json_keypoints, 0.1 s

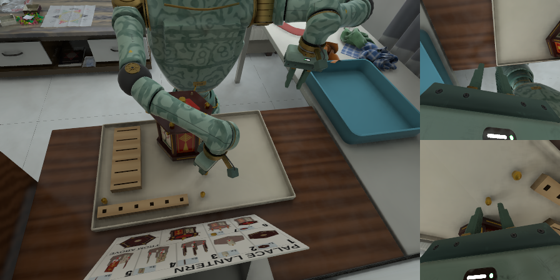R 593 -54 59, -14 -10 -99, 63 -78 -1, 34. L 437 255 248, 0 0 -100, -35 -94 -1, 27. Base. Camera 954 -164 721, -57 17 -80, 20 98 7
{"right": {"points": [609.2, -41.6, 176.8, 575.5, -32.5, 58.9, 609.6, -74.7, 58.4]}, "left": {"points": [436.9, 254.6, 368.1, 429.1, 233.2, 247.9, 445.5, 277.1, 248.2]}, "base": [0.0, 0.0, 0.000]}

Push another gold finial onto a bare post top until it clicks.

{"right": {"points": [609.4, -41.6, 172.2, 576.0, -32.4, 54.2, 610.1, -74.6, 53.7]}, "left": {"points": [437.0, 254.6, 368.0, 429.2, 233.1, 247.8, 445.6, 277.1, 248.1]}, "base": [0.0, 0.1, 0.000]}
